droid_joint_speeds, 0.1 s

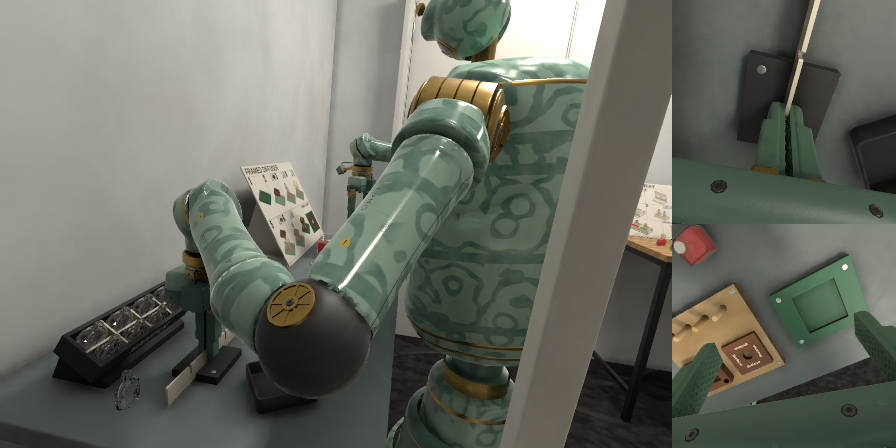R joints 61 70 -53 112 119 -118 77, 428 -376 130, 0 0 -100, 0 -100 0, 110. L joints 14 53 -15 121 102 -130 6, 365 349 30, -1 1 -100, -97 -25 1, 2. Torso joints 319. Base. Camera -6 732 343, 41 -89 -21, -90 -43 8

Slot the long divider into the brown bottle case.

[0.00, 0.00, 0.00, -0.01, 0.00, 0.00, 0.00, 0.00, 0.40, 0.32, -0.20, 0.15, 0.53, -0.11, 0.37, 1.00, 0.000, 0.000, 0.000, 0.00]
